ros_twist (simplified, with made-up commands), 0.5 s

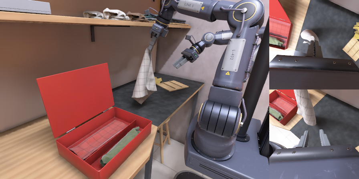R 343 -147 268, 57 48 -67, 64 -77 0, 33. L 444 2 377, 40 0 -92, 17 -98 7, 2. Base. Camera 56 736 471, 51 -77 -38, -83 -56 2

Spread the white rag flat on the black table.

right_twist: {linear: {x: 0.000, y: 0.000, z: 0.000}, angular: {x: 0.00, y: 0.00, z: 0.00}}
right_gripper: {position: 0.033}
left_twist: {linear: {x: 0.003, y: -0.003, z: -0.001}, angular: {x: -0.29, y: 0.00, z: 0.63}}
left_gripper: {position: 0.000}
cmd_vel: {linear: {x: 0.000, y: 0.000}, angular: {z: 0.000}}
